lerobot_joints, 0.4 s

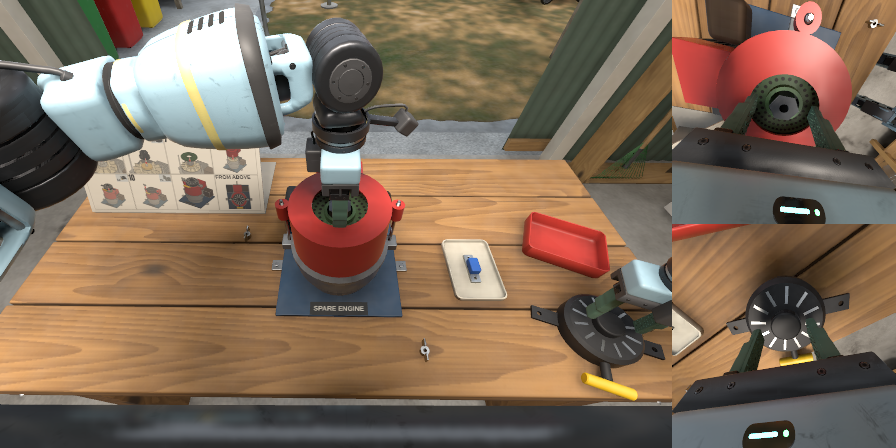R joints 107 90 -100 118 -99 74 -130, 357 -470 66, -1 0 -100, -36 -93 1, 60. L joints 117 11 -87 87 93 -93 -14, 492 -5 199, -1 0 -100, -100 1 1, 71. Torso joints 421. Base. Head 0 52. Camera 182 0 542, 62 0 -79, 0 -100 0
{"right_j1.pos": 107.0, "right_j2.pos": 90.1, "right_j3.pos": -100.4, "right_j4.pos": 117.7, "right_j5.pos": -98.8, "right_j6.pos": 74.2, "right_j7.pos": -130.0, "right_grip.pos": 54, "left_j1.pos": 117.4, "left_j2.pos": 10.9, "left_j3.pos": -87.3, "left_j4.pos": 87.1, "left_j5.pos": 92.6, "left_j6.pos": -93.3, "left_j7.pos": -14.2, "left_grip.pos": 65, "t1.pos": 421.4, "forward.pos": 0.0, "left.pos": 0.0, "turn_left.pos": 0.0, "pan.pos": 0.1, "tilt.pos": 51.9}

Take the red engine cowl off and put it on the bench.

{"right_j1.pos": 117.8, "right_j2.pos": 81.9, "right_j3.pos": -102.9, "right_j4.pos": 123.9, "right_j5.pos": -95.4, "right_j6.pos": 81.7, "right_j7.pos": -119.7, "right_grip.pos": 62, "left_j1.pos": 123.4, "left_j2.pos": 10.2, "left_j3.pos": -84.0, "left_j4.pos": 84.9, "left_j5.pos": 97.9, "left_j6.pos": -98.0, "left_j7.pos": -14.8, "left_grip.pos": 71, "t1.pos": 421.1, "forward.pos": -0.2, "left.pos": 0.2, "turn_left.pos": 0.0, "pan.pos": 0.2, "tilt.pos": 51.9}
